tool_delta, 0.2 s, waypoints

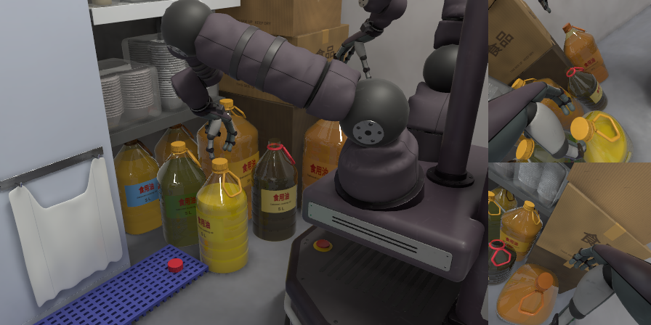R 355 352 1465, 0 100 0, -63 0 78, 114, tips 15 -24 137, 21 109 141, 4 109 141, -13 110 136, -28 111 118. L -84 513 1203, -2 100 0, -56 -1 -83, 58, tips 15 -5 140, 24 -77 141, 6 -78 141, -9 -32 70, -23 -31 62. Camera 912, -1 42 91, 100 2 0

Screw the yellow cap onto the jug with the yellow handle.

R500500500t500500500 L498500502500500476499t500500500i500499500m500499500r500500500l500500500
